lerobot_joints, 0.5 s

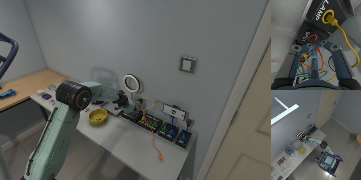R joints -7 25 94 -30 21 30, 634 40 80, 54 -10 -84, 84 7 53, 5, tips 0 -8 144, 12 1 144, -11 1 144. Torso joints 177. Base. Camera -42 -449 818, 68 49 -54, 58 -82 -1
{"j1.pos": -7.1, "j2.pos": 25.2, "j3.pos": 93.7, "j4.pos": -30.4, "j5.pos": 20.9, "j6.pos": 29.9, "grip.pos": 3, "thumb_x.pos": 0.0, "thumb_y.pos": -8.0, "thumb_z.pos": 144.3, "index_x.pos": 11.8, "index_y.pos": 1.0, "index_z.pos": 144.3, "middle_x.pos": -11.2, "middle_y.pos": 0.6, "middle_z.pos": 144.4, "t1.pos": 176.8, "forward.pos": 0.0, "left.pos": 0.0, "turn_left.pos": 0.0}

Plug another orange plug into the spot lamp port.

{"j1.pos": -7.3, "j2.pos": 26.5, "j3.pos": 94.0, "j4.pos": -33.7, "j5.pos": 19.9, "j6.pos": 33.2, "grip.pos": 1, "thumb_x.pos": 0.0, "thumb_y.pos": -3.9, "thumb_z.pos": 142.3, "index_x.pos": -11.2, "index_y.pos": -5.0, "index_z.pos": 129.3, "middle_x.pos": 10.7, "middle_y.pos": -4.5, "middle_z.pos": 130.4, "t1.pos": 176.8, "forward.pos": 0.0, "left.pos": 0.2, "turn_left.pos": 0.0}
